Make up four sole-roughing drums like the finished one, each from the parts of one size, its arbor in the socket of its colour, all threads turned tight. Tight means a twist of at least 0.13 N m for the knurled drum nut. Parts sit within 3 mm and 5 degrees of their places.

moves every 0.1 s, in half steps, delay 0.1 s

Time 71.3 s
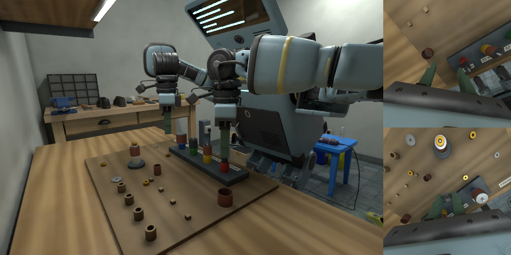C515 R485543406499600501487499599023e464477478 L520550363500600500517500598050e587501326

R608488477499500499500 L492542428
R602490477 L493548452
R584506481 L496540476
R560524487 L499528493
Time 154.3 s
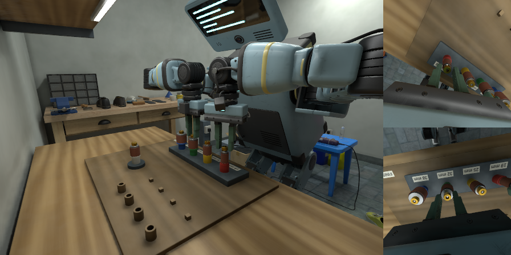C515 R499550417501600500577499436027e456502480 L523552384500600500406500533027e578497330

R500500500500394500500 L500498500500388500500
R500500500501402501500 L500500500500396500500e500488503
R500500500501438501500 L500500500500432500500
hold
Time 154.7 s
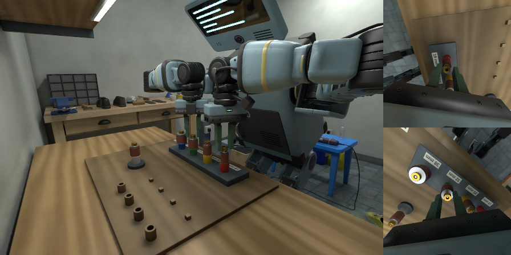C515 R499551417501600501600499504027e456505479 L523552383500600500409500458027e578495330

R500500500500496500500
R500500500500500500482 L500500500500500500483
hold
hold
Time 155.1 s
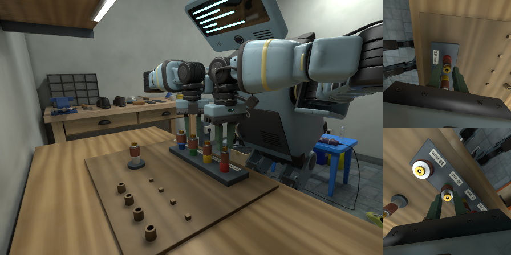C515 R499550417501600501600499508017e456505479 L523551384500600500411500454019e578494330

hold
R500500500500508500500 L500500500500508500500
R500500500500544500500e498492504 L500500500500546500500
R500500500500582500500 L500500500500588500500
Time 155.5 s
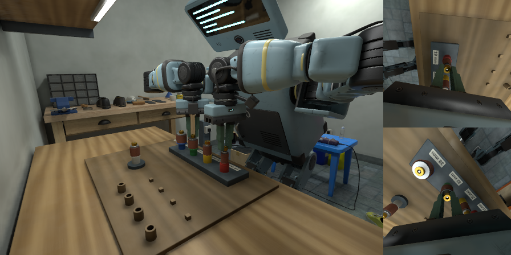C515 R500550417501600501600499502016e456504479 L523551384500600500409500459016e578495330

R500500500499600501500 L500500500500610500500
R499500499497606500500e498488504 L500500500500614500500e497512497
R499500499497606500500 L500500500500612500500
R499500499500604500500 L500500500500612500500e500504500
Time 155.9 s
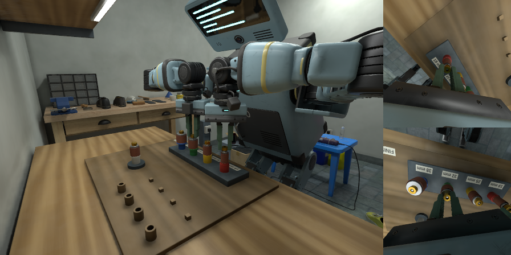C515 R500550417501600500581500442016e456502480 L523551384500600500404500527016e578497330

R499500499500606500500e500488503 L500500500500614500500
R497500500499606501500 L500500500500612500500
R497500500499606501500 L500500500499614499500
R499500501497606500500e500484503 L500500500499614499500
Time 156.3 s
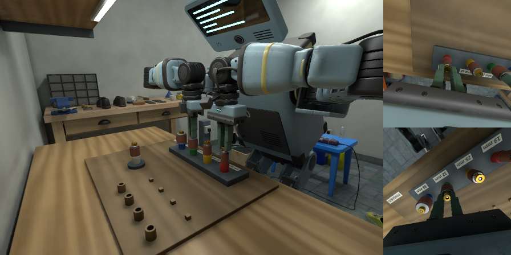C515 R500551417500600500508500400016e457500480 L523551384500600500464500593016e578500329

R500500500497606500500 L500500500500614500500
R500500500500598500500 L500500500500604500500e497510500
R499500499500562500500 L500500500500568500500
R499500501499522501500
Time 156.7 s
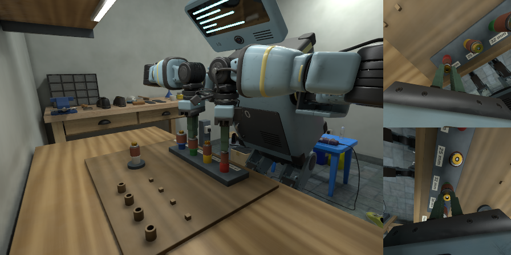C515 R500551417500600500440500420016e457497480 L523552384500600500540500592016e578502329

L500500500500504500500
hold
R499500499500508500500
R499500499500544500500
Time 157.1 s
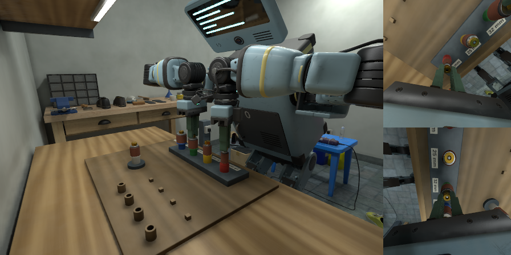C515 R500551417500600499436499423016e457497481 L523552384500600500544500590016e578502329

R499500499500582500500e501486501
R497500500499600501500
R497500500499604501500 L500500500500508500500
R499500501499604501500e503482503 L500500500500546500500
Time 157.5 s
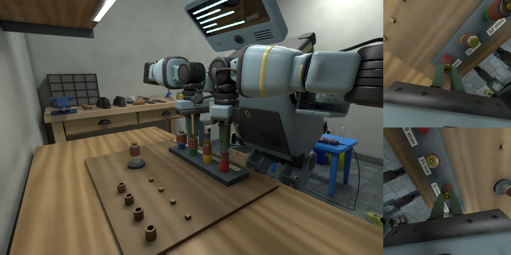C515 R500551417500600499404500472016e457495481 L523551384500600500544500590016e578502329

R497500500499604501500 L500500500500588500500
R499500501500606503500 L500500500500608500500e496508501
R497500500501606501500e506480497 L500500500499612499500
R499500501500606500500 L500500500499614501500
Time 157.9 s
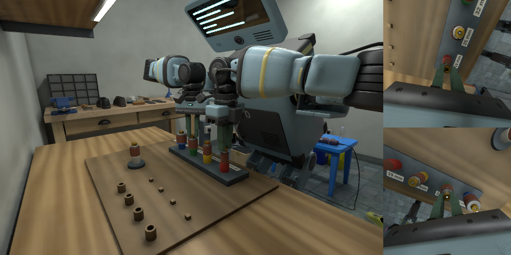C515 R500551417499600500412500547016e458491481 L523552384500600500589500546016e577503329

R499500501499606501500 L500500500500614500500
R499502501500606503500 L500502500500612500500
R499502501501606501500e507478499 L500502500500614500500
R499502501500606500500 L500500500500614500500e501502499
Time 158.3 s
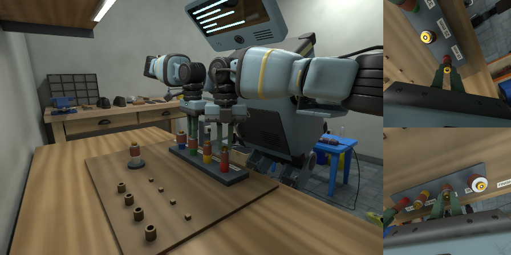C515 R500551417499600500470500595016e459487481 L523551384500600500594500465016e577506329

R499502501500606500500 L500500500500614500500
R499502501500606500500 L500500500500614500500
R497502500499600501511 L500500500500614500500
R497500500499564501500 L500500500500614500500e500504500
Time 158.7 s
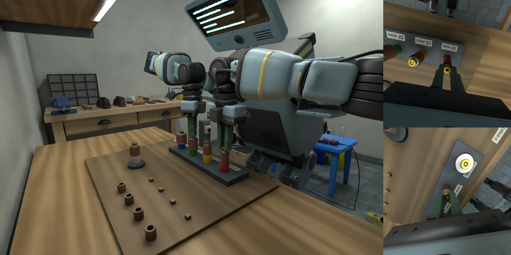C515 R500551417500600501545499589016e460484481 L523552384500600500537500407016e577508329

R497500500500516500500 L500500500500612500500
R500500500501460501500 L500500500500612500500
R503502500501416501500 L500500500500606500511
R503500500501396499500e494516500 L500500500500568500500
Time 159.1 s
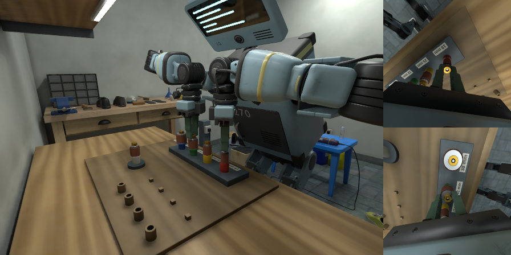C515 R499551417499600501543500590027e460485481 L523552384500600500457500410016e576509329

R500500500501394499500 L500500500500518500500
R500500500500394500500 L500500500500458500500e500492500
R501500499500394500500 L500500500500412500500
R500500500501394501500e496514498 L500500500500390500500
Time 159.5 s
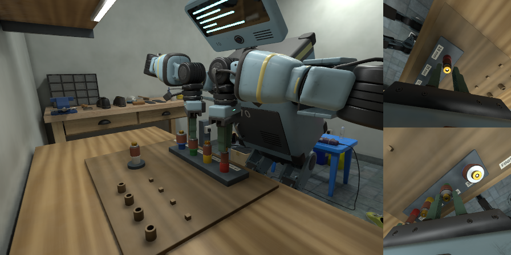C515 R500551417500600500467499595027e459489481 L523552384500600500459500409027e576509329

R499498499500394500500 L499500499500386500500
R500502500501394499500 L499500499500388500500
R500502500501394499500 L500502500500388500500e500494500
R500500500500394500500e499512499 L500500500500388500500
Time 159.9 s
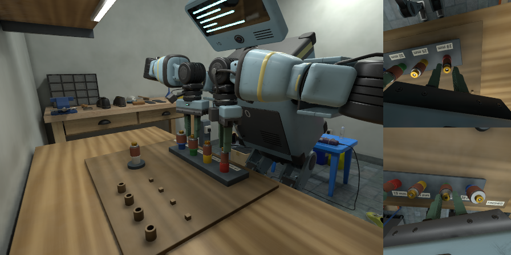C515 R499551417500600500410500544027e458493481 L523552384500600500539500408027e577507329

R500500500500394500500 L501500501500386500500
R501498499500394500500 L500498500500386500500
R500500500500394500500 L500500500500386500500e504486499
R500500500500394500500 L500500500500386500500
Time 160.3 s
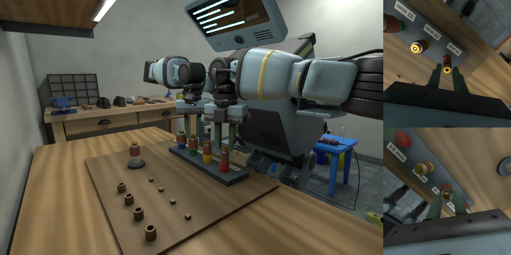C515 R499551417500600499405500468027e457496481 L523552384500600500595500468027e577505329

R500500500500394500500 L501500501500388500500
R503502500501394501500 L500500500500388500500
R500500500501394501500e500506494 L500500500500388500500e503486500
R500500500501394499500 L500500500500386500500
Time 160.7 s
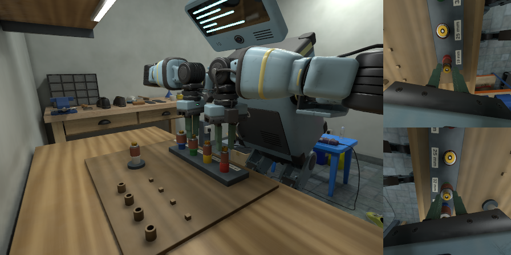C515 R500551417500600499455499411027e457498480 L523552384500600500588500548027e577503329

R500500500501394499500 L500500500500386500500
R500500500500394500500 L499500501500388500500
R500500500500394500500 L500500500500386500500e504486499
R501500501501394501500 L500500500500386500500
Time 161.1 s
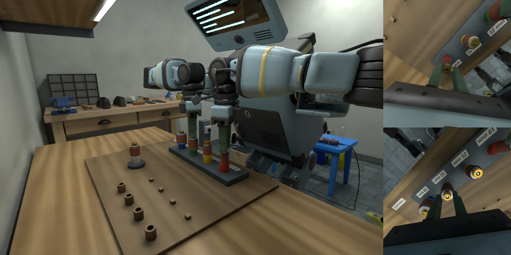C515 R499551417501600499532499405027e456501480 L523552384500600500523500597027e577501329

R500500500501396501500e502502496 L500500500500388500500
R500500500501394499500 L500500500501388501500
R500500500501394499500 L500500500501388501500
R500500500500394500500 L500500500500388500500e501488501
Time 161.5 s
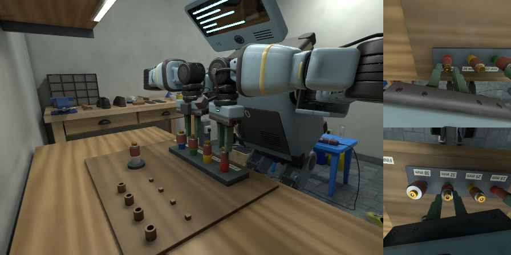C515 R499551417501600500589499455027e456503480 L523552384500600500443500582027e578499329

R500500500500394500500 L500500500500388500500
R500500500501394501500 L500498500500388500500
R500500500501402501483 L500500500500386500500e501488501
R501500499500438500500 L500500500500386500500
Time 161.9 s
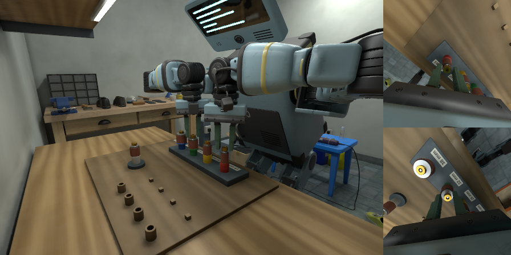C515 R499551417500600501595499531027e456505479 L523552384500600500401500514027e578497330

R500500500500484500500 L500500500500396500483
R500500500500540500500 L500500500501434501500e504488502
R500500500500584500500e500486503 L500500500501482501500
R500500500500602500500 L500500500500542500500
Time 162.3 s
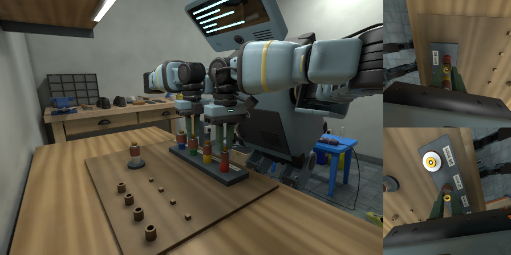C515 R500551417500600501596499528016e456504479 L523552384500600500411500455017e579494330

R500500500500606500500 L500500500500588500500
R500500500499606501500 L500500500500610500500
R500500500499606501500 L500500500500614500500
R499500499497606500500e500484506 L500500500499612499500e496508501
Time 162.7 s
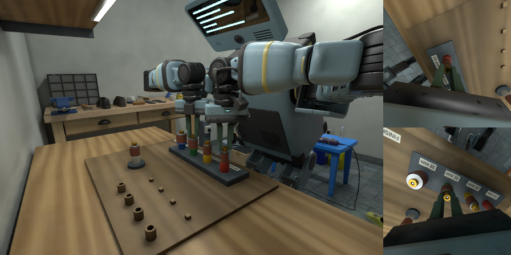C515 R500551417500600500588500453016e456503480 L523552384500600500401500516016e578498330

R497500500499608499500 L500500500499614499500
R497500500500606500500 L500500500500614500500
R497500500500606500500 L500500500500614500500e499508499
R497500500499606501500 L500500500500612500500
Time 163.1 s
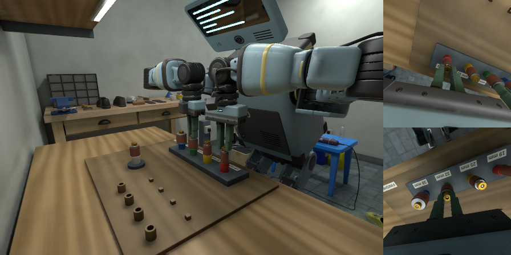C515 R500551417501600500529500404016e456500480 L523552384500600500446500584016e578500329

R497500500499606501500 L500500500500612500500
R497500500499606501500e500482500 L500500500500614500500e496508501
R497500500499606501500 L500500500500612500500
R497500500499606501500 L500500500499612501500
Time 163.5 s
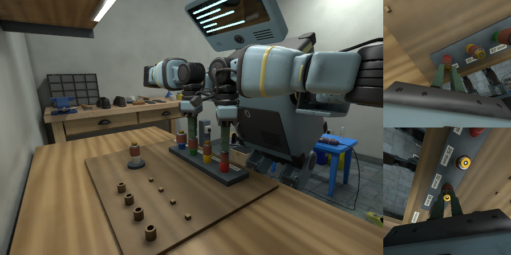C515 R500551417501600499453500412016e457497481 L523552384500600501526499597016e578502329

R497500500499606501500 L500500500499612501500e500506500
R497500500499606501500 L500500500500614500500
R497500500499606501500 L500500500499612499500
R499502501500606500500 L500502500500614500500e496508501
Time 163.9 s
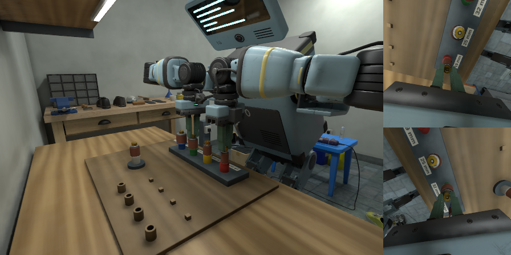C515 R500551417500600499405500470016e457495481 L523552384500600500589500546016e577504329

R499502501500606500500e506484497 L500502500500614500500
R499502501500606503500 L500500500500612500500
R499500501500598503500 L500500500500604500500
R499500501500562500500 L499500499500566500500
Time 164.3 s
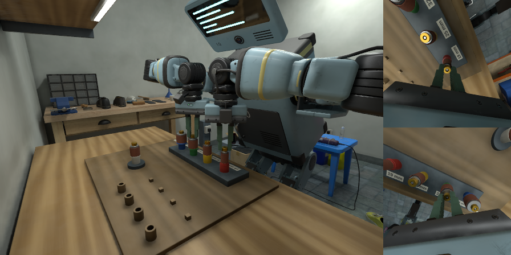C515 R500551417499600500411500546016e458492481 L523552384500600500594500466016e577506329

R497500500500524500500 L500500500500526500500
hold
hold
R499500501500542503500
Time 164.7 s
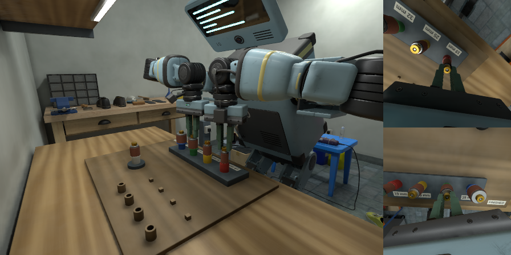C515 R500551417500600500421500562016e458492481 L523552384500600500585500447016e577506329

R499502501500586503500e506478500 L500500500500508500500
R499502501500604500500 L500500500500546500500e499498501
R499502501500606500500 L500500500500588500500
R499502501500608500500 L499500499500608500500
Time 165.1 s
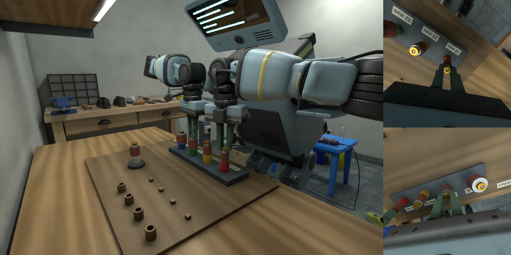C515 R500551417500600500469500595016e459488481 L523552384500600500571500430016e577507329

R499502501500608500500 L500500500500612500500e500504500
R499502501501606501500 L500500500500614500500
R499502501500598503511 L500500500500614500500
R497502500499564501500 L500500500500614500500e501504499
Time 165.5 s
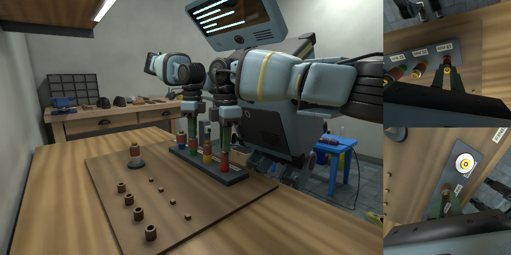C515 R500551417500600501545499589016e460484481 L523552384500600500496500400016e576508329

R500500500500518500500 L500500500500606500511
R500498500500460500500 L500500500500566500500
R501500499500416500500e497512497 L500500500500516500500
R500500500501398499500 L500500500500458500500
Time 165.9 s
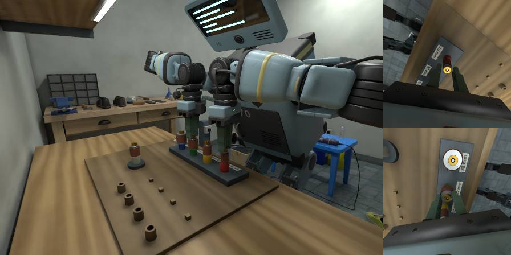C515 R499551417500600500543500590027e460485481 L523552384500600500440500420027e576509329

R500500500503394500500 L500500500500412500500
R500500500501394501500 L500500500500390500500e500494500
R501500499500392500500 L500500500500386500500
R500500500500394500500e496510501 L500500500500386500500e501490499
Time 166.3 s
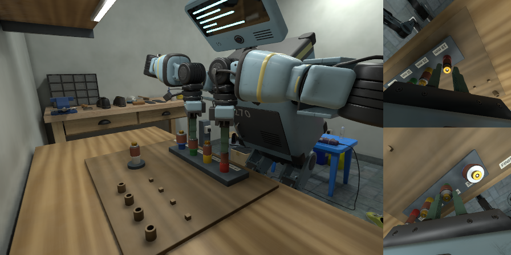C515 R499551417499600501468499595027e459489481 L523552384500600500499500400027e576508329

R500500500500394500500 L500500500500386500500
R500500500500394500500 L500500500500388500500
R500502500501394499500 L500500500500388500500e504488499
R500500500501394499500 L500500500500388500500
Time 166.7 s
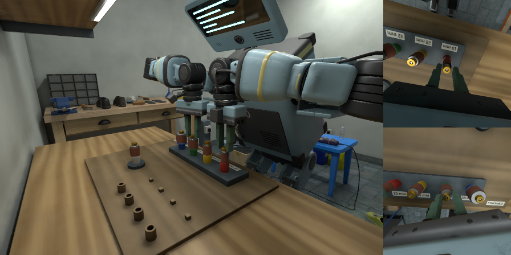C515 R499551417499600500410500544027e458492481 L523552384500600500573500432027e577506329

R500500500500394500500 L500500500500386500500
R500502500500394500500 L500502500500386500500
R501500499501394501500 L500500500500386500500e499490501
R501500499501394501500e499508499 L500500500500388500500
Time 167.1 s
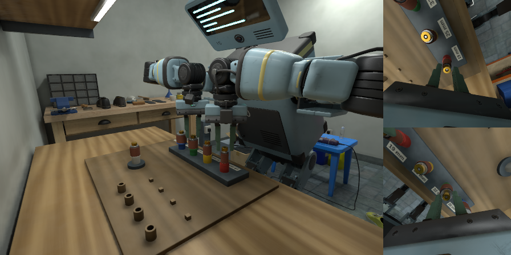C515 R499551417500600499405500468027e457496481 L523552384500600500600500509027e577504329

R501498501500394500500 L500498500500386500500
R500496500500394500500 L499496501500386500500
R500504500501394499500 L499504501500388500500
R499500499501394499500 L500500500500388500500
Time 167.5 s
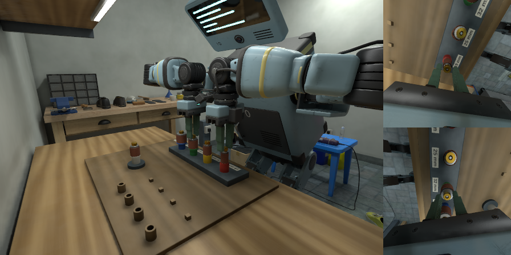C515 R500551417500600499456499410027e457499481 L523552384500600500560500580027e577502329

R500500500500394500500 L500500500500388500500e504486499
R501500501500394500500 L500500500500386500500
R501500501501396501500e500506497 L500500500500388500500
R500500500501394501500 L500500500501386501500
